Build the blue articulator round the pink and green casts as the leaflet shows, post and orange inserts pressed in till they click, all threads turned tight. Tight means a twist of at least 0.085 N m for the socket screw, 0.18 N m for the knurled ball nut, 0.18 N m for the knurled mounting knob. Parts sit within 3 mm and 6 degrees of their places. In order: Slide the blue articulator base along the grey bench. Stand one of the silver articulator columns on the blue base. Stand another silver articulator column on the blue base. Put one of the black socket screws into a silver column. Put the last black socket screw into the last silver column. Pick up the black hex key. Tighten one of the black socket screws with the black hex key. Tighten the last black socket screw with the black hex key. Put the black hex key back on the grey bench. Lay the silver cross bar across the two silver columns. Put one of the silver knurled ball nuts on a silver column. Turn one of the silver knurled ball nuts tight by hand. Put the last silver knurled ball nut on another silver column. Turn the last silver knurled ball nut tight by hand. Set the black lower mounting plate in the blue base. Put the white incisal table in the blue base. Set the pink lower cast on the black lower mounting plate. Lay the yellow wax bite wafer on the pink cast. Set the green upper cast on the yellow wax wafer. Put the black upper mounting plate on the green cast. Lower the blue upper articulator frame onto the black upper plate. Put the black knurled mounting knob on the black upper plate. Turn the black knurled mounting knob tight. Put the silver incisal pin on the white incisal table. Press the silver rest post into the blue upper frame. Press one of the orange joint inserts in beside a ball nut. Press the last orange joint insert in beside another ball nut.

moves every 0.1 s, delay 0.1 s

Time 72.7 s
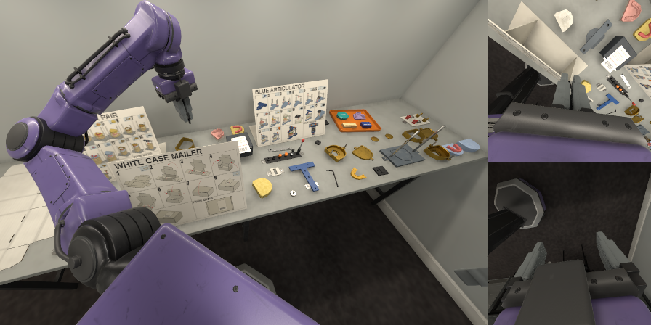C551 R630606261500600500596500527094e624568179 L455578357500600500569500573008e394561313 E529552

R500500500 B439496564
B447497554
B458498543
R503502501 L504501502 B470499530
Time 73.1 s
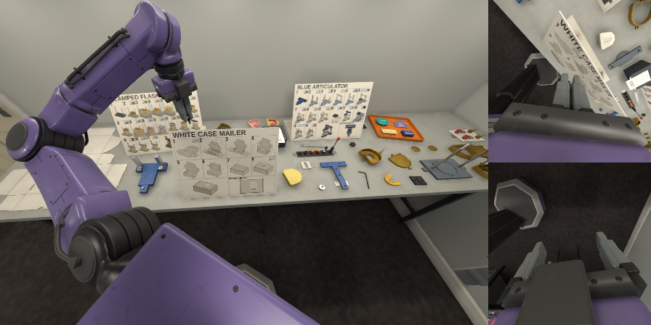C551 R630606261500600500596500527094e625568179 L455578357501600500569499573008e397561317 E529552

B482499517
R503502501 L504501503
L504501503
R502501501
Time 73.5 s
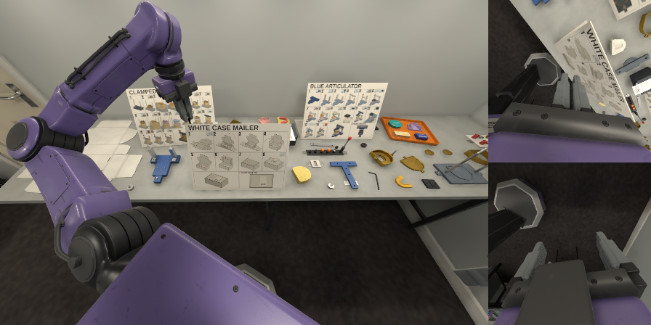C551 R630606260500600500596500527094e624569179 L455578357500600500569500573008e394561314 E529552

hold
hold
hold
hold
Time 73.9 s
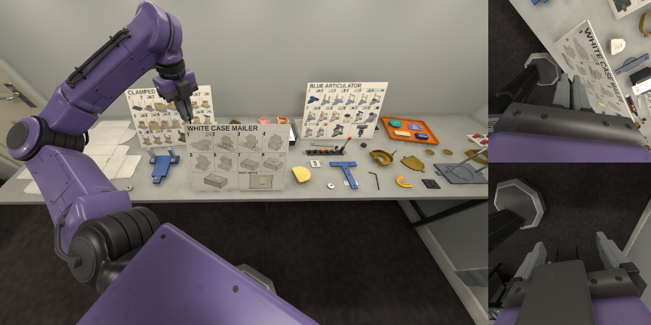C551 R630606260500600500596500527094e624569179 L455578357500600500569500573008e394561314 E529552

hold
hold
hold
hold
